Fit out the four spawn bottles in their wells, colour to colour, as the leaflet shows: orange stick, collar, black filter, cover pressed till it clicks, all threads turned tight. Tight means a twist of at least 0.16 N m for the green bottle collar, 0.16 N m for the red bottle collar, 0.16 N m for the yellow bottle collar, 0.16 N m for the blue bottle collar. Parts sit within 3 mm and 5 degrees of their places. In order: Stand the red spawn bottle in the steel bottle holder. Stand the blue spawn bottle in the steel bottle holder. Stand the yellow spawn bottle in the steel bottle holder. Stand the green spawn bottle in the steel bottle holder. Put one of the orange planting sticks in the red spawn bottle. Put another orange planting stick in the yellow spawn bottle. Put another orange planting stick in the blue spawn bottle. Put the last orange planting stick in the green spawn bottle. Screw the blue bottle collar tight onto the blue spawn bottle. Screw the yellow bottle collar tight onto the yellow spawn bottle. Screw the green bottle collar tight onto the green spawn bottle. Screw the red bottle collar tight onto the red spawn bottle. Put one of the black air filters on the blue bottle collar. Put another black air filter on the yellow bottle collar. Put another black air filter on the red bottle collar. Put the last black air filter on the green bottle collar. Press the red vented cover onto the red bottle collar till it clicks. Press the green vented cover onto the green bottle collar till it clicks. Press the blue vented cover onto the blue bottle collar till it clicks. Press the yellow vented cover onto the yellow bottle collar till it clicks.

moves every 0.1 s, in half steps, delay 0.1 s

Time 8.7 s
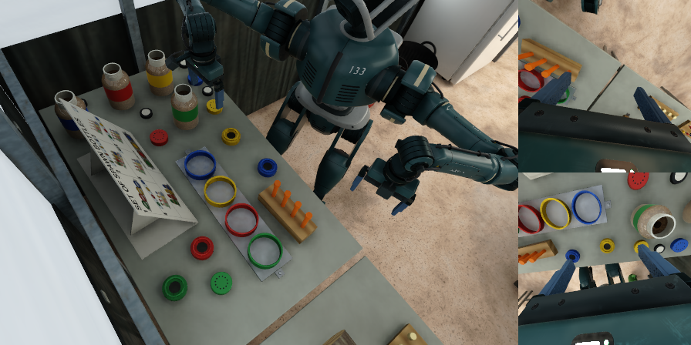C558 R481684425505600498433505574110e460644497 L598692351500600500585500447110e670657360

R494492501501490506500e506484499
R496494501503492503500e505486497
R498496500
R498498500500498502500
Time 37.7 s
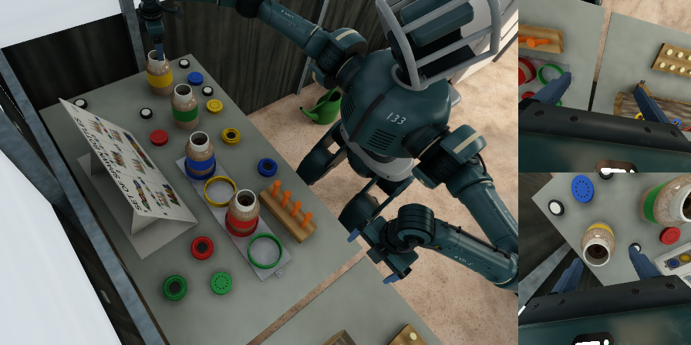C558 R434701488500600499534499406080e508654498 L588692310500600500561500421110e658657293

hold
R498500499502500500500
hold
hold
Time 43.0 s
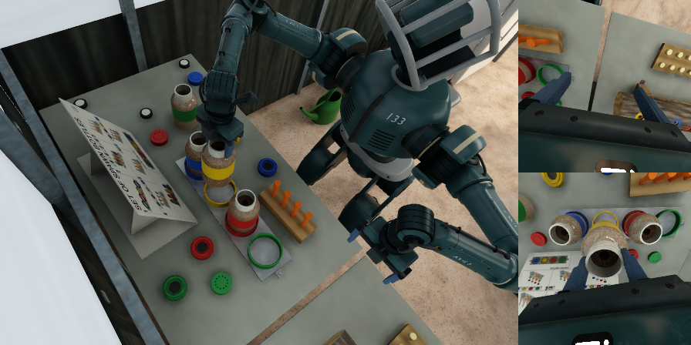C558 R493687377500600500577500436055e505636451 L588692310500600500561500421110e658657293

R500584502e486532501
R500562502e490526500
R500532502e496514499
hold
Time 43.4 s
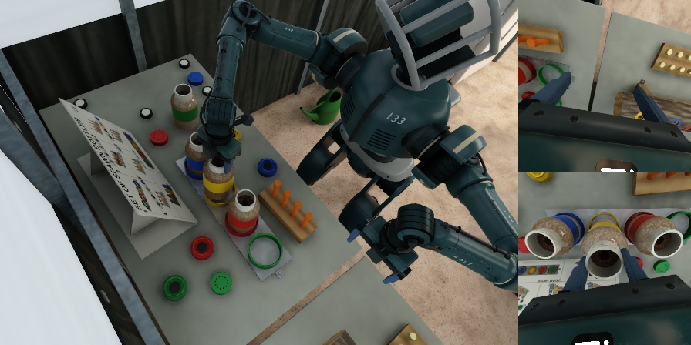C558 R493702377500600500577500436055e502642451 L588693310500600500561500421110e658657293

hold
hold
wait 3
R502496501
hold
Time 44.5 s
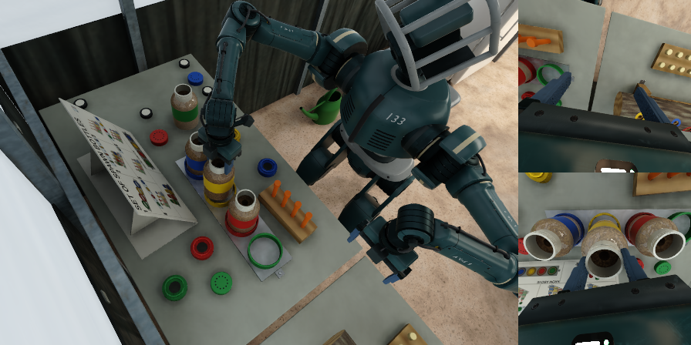C558 R493702377500600500576500436055e502642451 L588692310500600500561500421110e658657293

R511536510
R505534503
R500532500
R500530500
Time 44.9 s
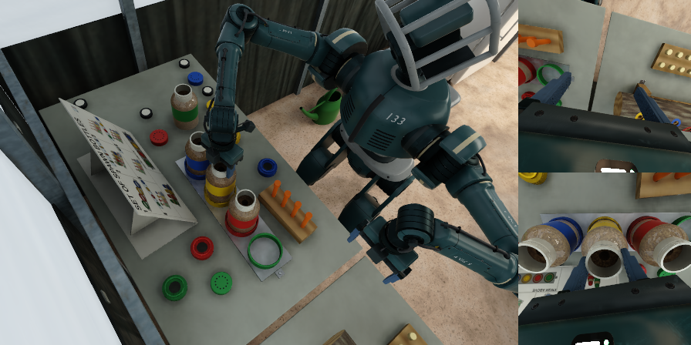C558 R494711378500600500576500436055e501645452 L588692310500600500561500421110e658657293

R502516500
hold
R502502501
hold
R500498500
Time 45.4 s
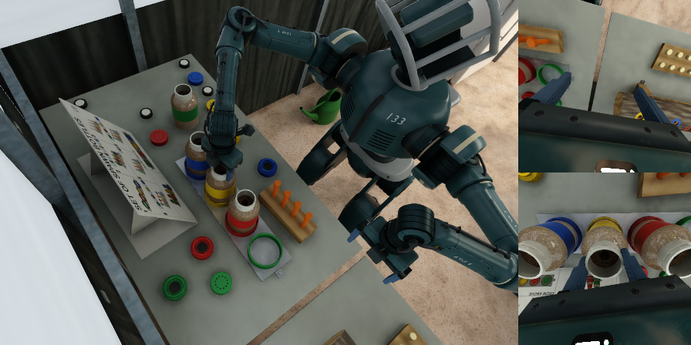C558 R494713378500600500576500436055e501647452 L588692310500600500561500421110e658657293

hold
hold
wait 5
R500496500500500500515
R500500500
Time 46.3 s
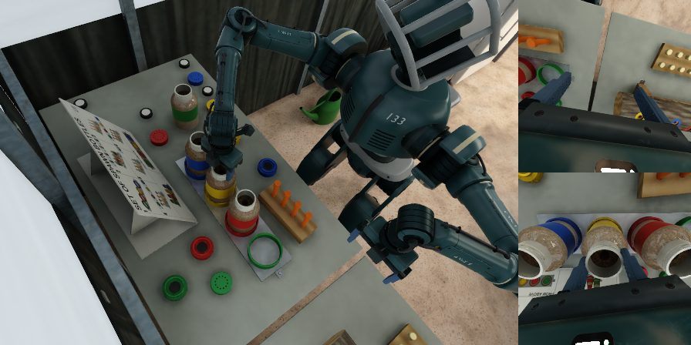C558 R494713378500600500576500436055e501647452 L588692310500600500561500421110e658657293

hold
hold
hold
R500486500
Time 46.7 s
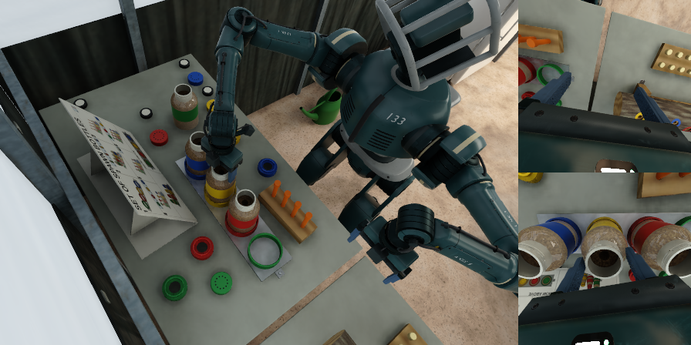C558 R494713378500600500577500436070e501647452 L588692310500600500561500421110e658657293

R500460502
R497448507
R492454516
R479470540
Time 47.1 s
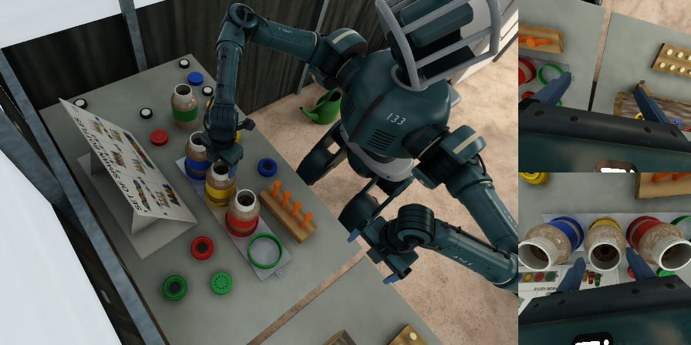C558 R494705379500600500577500436070e501644454 L588692310500600500561500421110e658657293

R465482568500500500510e501494564
R455490589e501502582
R453494597e504508587
R451496598
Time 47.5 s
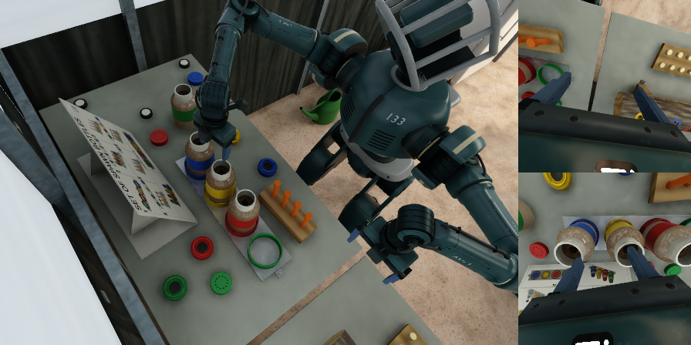C558 R486702395500600499576500436080e502644471 L588692310500600500561500421110e658657293

R451496598
R451498598
R451498598
R449498598502500501500e522516565
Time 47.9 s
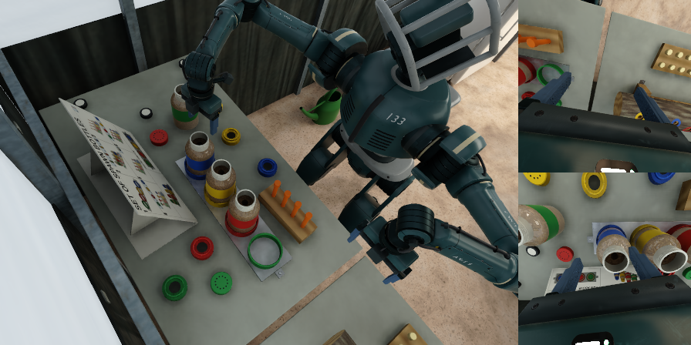C558 R476701417500600499577499436080e505649488 L588692310500600500561500421110e658657293

R449498598e522514557
R451498598e523518554
R451500598
R455502587
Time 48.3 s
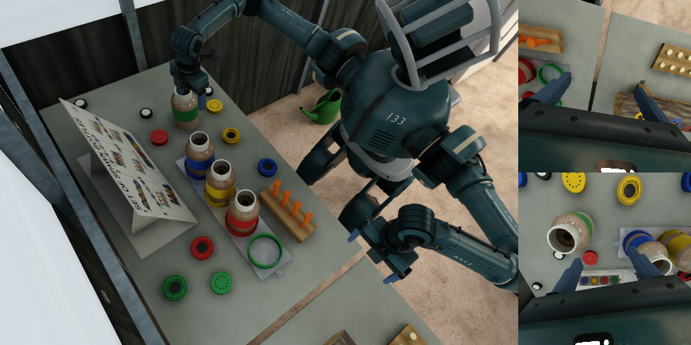C558 R466701439500600500577500436080e510653500 L588692310500600500561500421110e658657293

R463500570
R478500544
R492500518
hold
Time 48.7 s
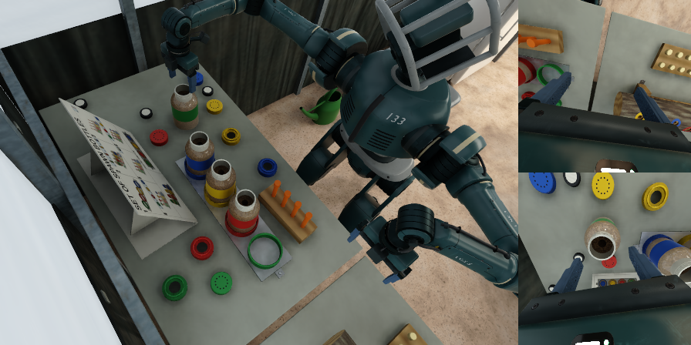C558 R459701451500600500577500436080e512656504 L588692310500600500561500421110e658657293

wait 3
R500500498
hold
hold
R500504500
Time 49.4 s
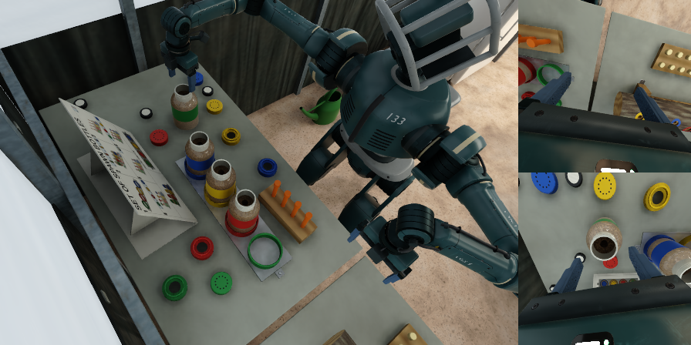C558 R459701452500600500577500436080e512656504 L588692310500600500561500421110e658657293

R500518502
R501534504
R501546504
R500550500
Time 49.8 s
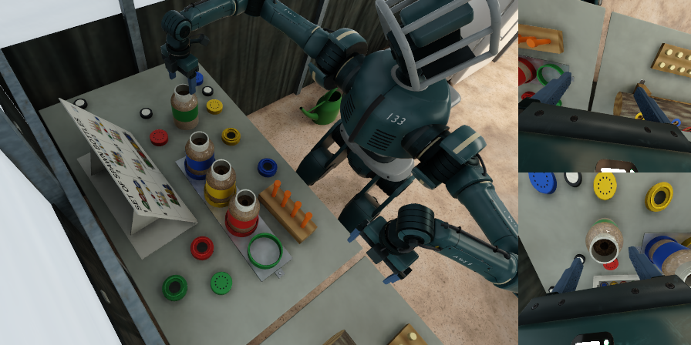C558 R459705452500600500577500436080e512657504 L588692310500600500561500421110e658657293

R500546500
R500536500
R500518500
R502506500
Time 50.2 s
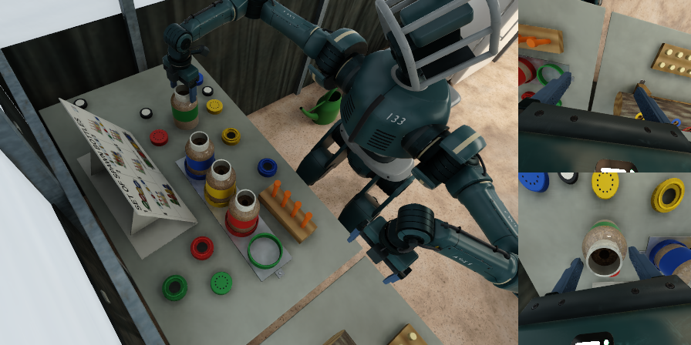C558 R459715452500600500577500436080e512659505 L588692310500600500561500421110e658657293

hold
R500500500500500500460
hold
hold
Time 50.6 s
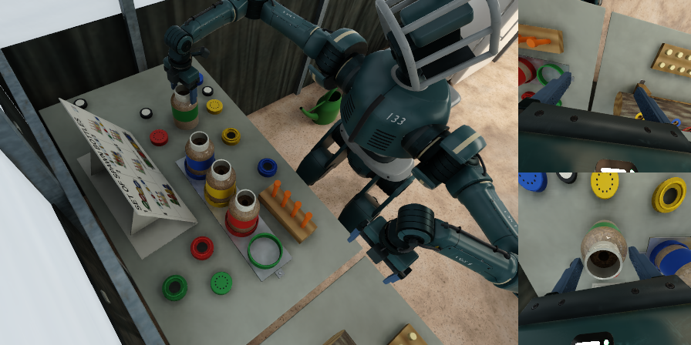C558 R459715452500600500577500436078e512660505 L588692310500600500561500421110e658657293

hold
hold
hold
hold
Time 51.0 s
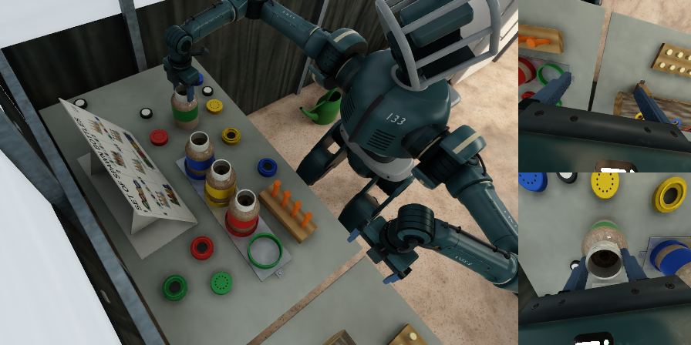C558 R459715452500600500577500436054e512660505 L588692310500600500561500421110e658657293

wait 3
R500472500e502486500
R500442498
R504412489
R512400481
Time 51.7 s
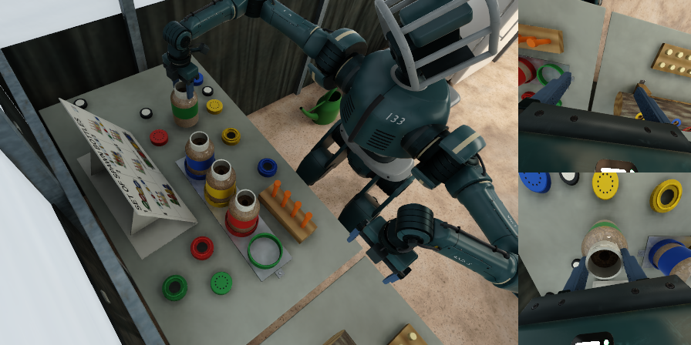C558 R459710452500600500577500436054e512657504 L588692310500600500561500421110e658657293

R519398467
R526406453
R531416441500498500500e492458467
R538422435e493452463
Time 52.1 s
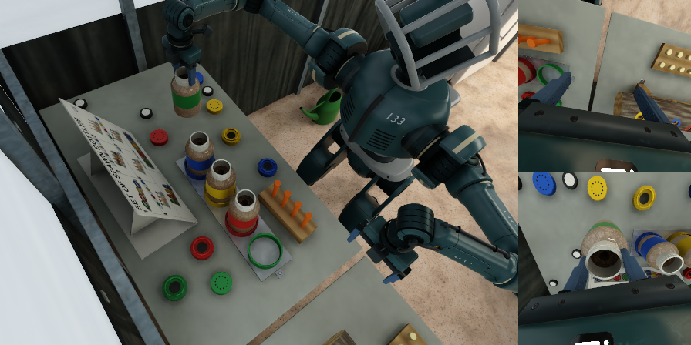C558 R464687444500600500577500436054e510649498 L588692310500600500561500421110e658657293

R541428431500498500500
R544436426
R545444421500496502500
R546450417
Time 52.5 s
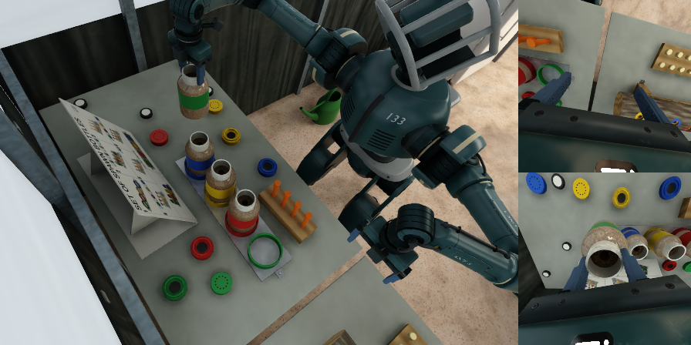C558 R472674430501600500578500437054e508642491 L588692310500600500561500421110e658657293

R550458416498498500500e496462441
R551466414498498500500e500462440
R551472412500496500500e501466434
R551476410e503470427
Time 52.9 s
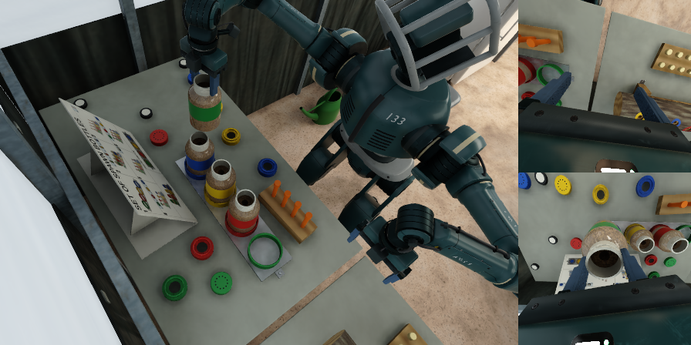C558 R482665412500600500579500439054e507634478 L588692310500600500561500421110e658657293

R552482409500498500500e507472426
R552486409500496500500e509476426
R552490409e513480423
R554494409498498500500e516482422
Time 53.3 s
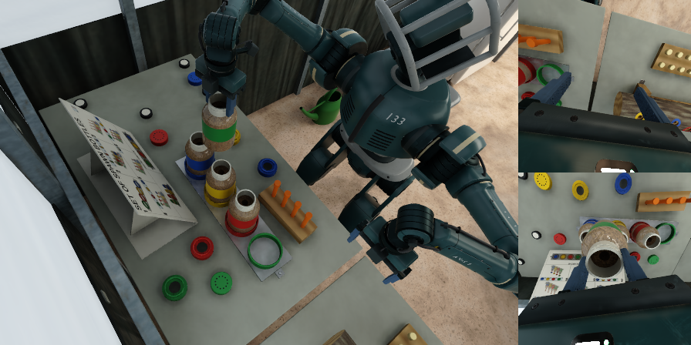C558 R493661392500600500580500441054e508628461 L588692310500600500561500421110e658657293

R554496409498496500500e520486419
R554498409e523490416
R552502409500498500500e527496413
R552506409500498500500e533500414
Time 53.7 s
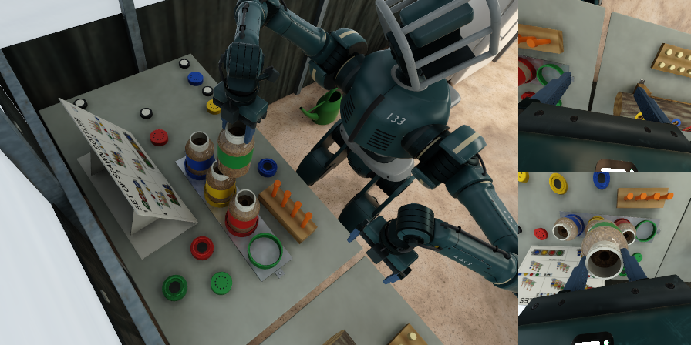C558 R505661371500600500582500442054e513625443 L588692310500600500561500421110e658657293

R553512411500496500500e537504413
R553516411e543510414
R553522413500498500500e546518415
R551528414500498500500e550524416
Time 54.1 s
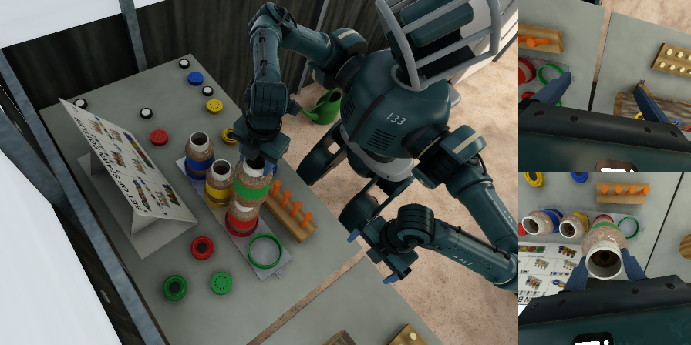C558 R518664349500600500583500444054e523627419 L588692310500600500561500421110e658657293

R549540419500496500500e552530424
R543554428
R533570447
R521582466
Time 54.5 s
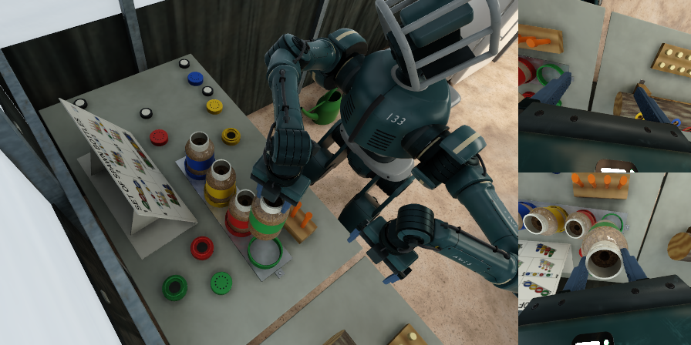C558 R527673333500600501584500446054e531633406 L588692310500600500561500421110e658657293

R509592486
R503594497500498500500e478534501
R500582502e479528507
R501562504e486522501
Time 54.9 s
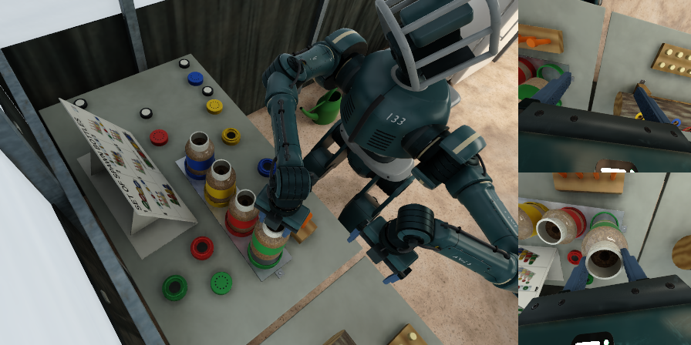C558 R529693328500600500584500446054e529642403 L588692310500600500561500421110e658657293

R500532502e494512501
Re500502500
hold
hold
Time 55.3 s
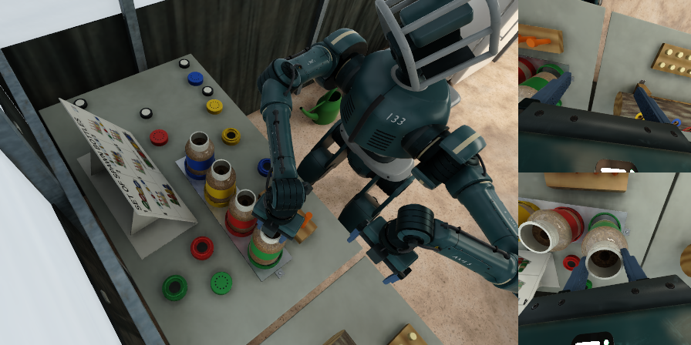C558 R529702329500600500584500446054e527645403 L588692310500600500561500421110e658657293

hold
hold
hold
R500496502
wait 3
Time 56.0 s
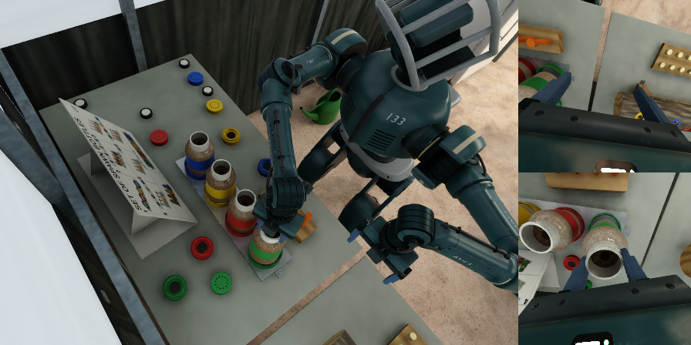C558 R529702329500600500584500446054e527645403 L588692310500600500561500421110e658657293

R506512507
R511528512
R509534510
R503532503
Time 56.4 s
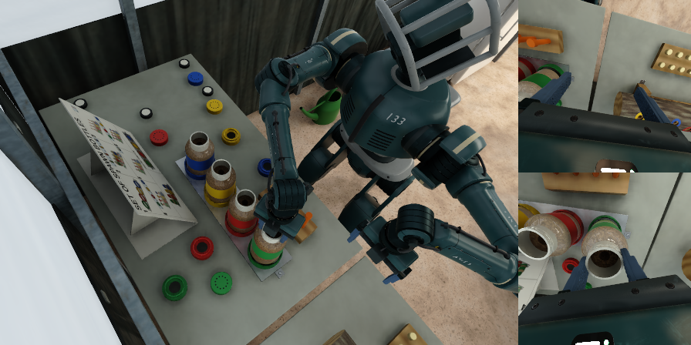C558 R531707330500600500584500446054e525646404 L588692310500600500561500421110e658657293

R500532500
R500530500
R502516501
hold
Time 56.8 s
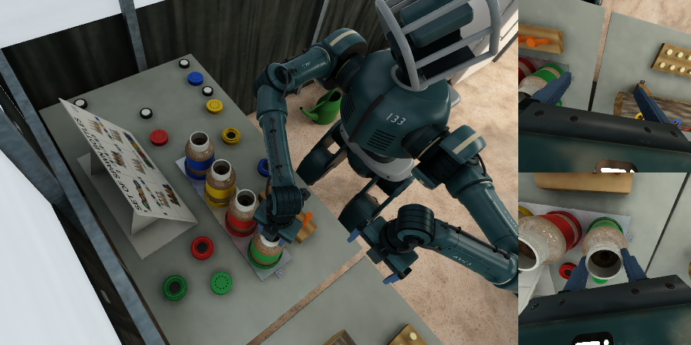C558 R531713330500600500584500446054e525649404 L588692310500600500561500421110e658657293

R500502500
hold
R500496500
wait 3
R500500500500500500516
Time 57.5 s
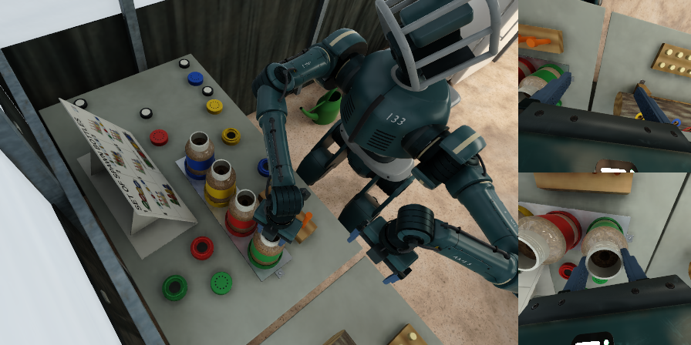C558 R531713330500600500584500446054e524649404 L588692310500600500561500421110e658657293

hold
hold
hold
R500500500
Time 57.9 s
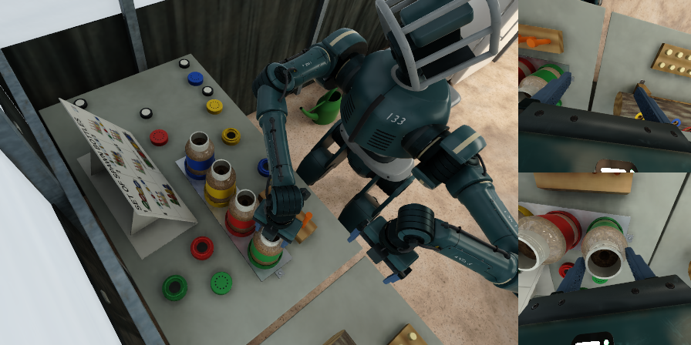C558 R531713330500600500584500446070e524650404 L588692310500600500561500421110e658657293

R500484500
R502464500
R503454503498498500500
R506458507498494500500
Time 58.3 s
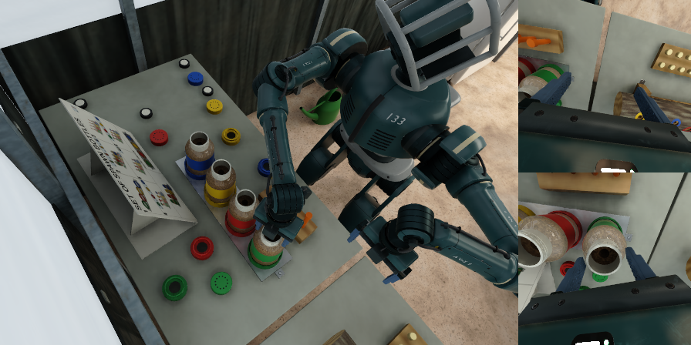C558 R531709330500600500584500446070e525648404 L588692310500600500561500421110e658657293

R519474526500480500500
R534492547502464500464e477476534
R546506563500450500500e471476542
R554512571500442498500e467484545
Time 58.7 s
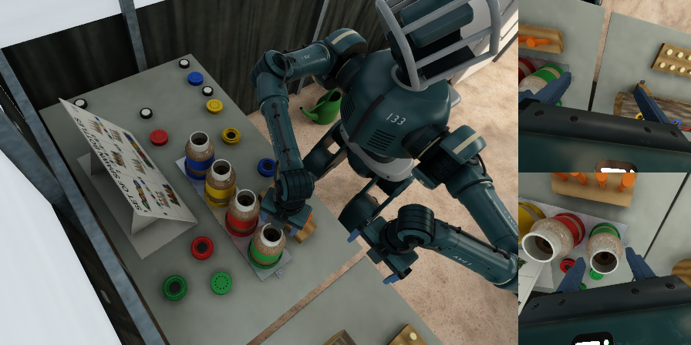C558 R536704338499600500593501464061e520642412 L588692310500600500561500421110e658657293

R556516573500440498500e470492540
R554520571500442500500e475498535
R548520563502450500500e481502525
R537516551501462498500e488502517
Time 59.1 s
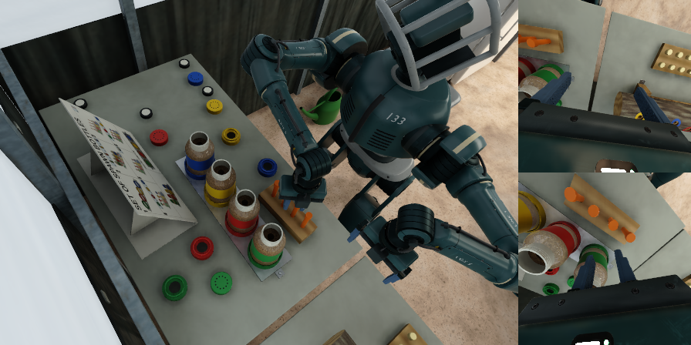C558 R548708353499600499600501508034e515641419 L588692310500600500561500421110e658657293

R521510528501478498500
R506504509500492500500
hold
R500500500
